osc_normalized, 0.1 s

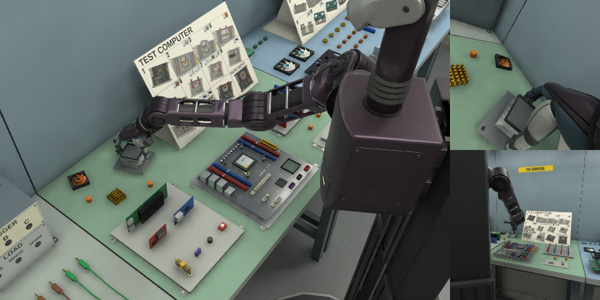R 622 -288 31, 0 0 -100, 99 -17 0, 72, tips 13 -3 104, 20 82 105, 5 81 105, -9 34 55, -18 33 50. Base. Camera 248 641 1043, 8 -69 -72, -99 -11 0

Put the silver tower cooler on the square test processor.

[0.000, 0.000, 0.000, 0.000, 0.000, 0.000, -0.73, -0.001, 0.019, 0.000, -0.001, -0.017, 0.004, 0.000, -0.015, 0.000, 0.000, 0.000, 0.000, 0.000, 0.000, 0.000, 0.000, 0.000, 0.000]
